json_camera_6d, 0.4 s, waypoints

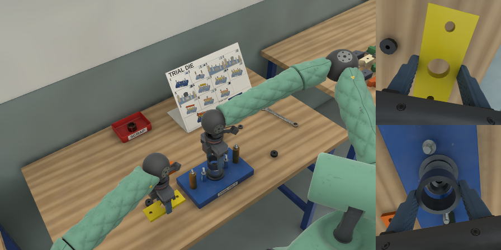R 104 140 1360, 7 73 68, 57 53 -63, 57. L -86 284 1247, 7 73 68, 57 53 -63, 56. Base. Camera 1147, -7 -73 -68
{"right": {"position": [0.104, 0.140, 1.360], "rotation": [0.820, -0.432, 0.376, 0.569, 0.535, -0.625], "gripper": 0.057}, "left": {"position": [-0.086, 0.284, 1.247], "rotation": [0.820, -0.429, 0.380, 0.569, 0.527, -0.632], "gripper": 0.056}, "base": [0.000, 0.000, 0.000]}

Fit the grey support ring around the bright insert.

{"right": {"position": [0.105, 0.149, 1.367], "rotation": [0.820, -0.432, 0.376, 0.569, 0.535, -0.625], "gripper": 0.048}, "left": {"position": [-0.085, 0.283, 1.245], "rotation": [0.820, -0.428, 0.380, 0.568, 0.528, -0.631], "gripper": 0.045}, "base": [0.000, 0.000, 0.000]}
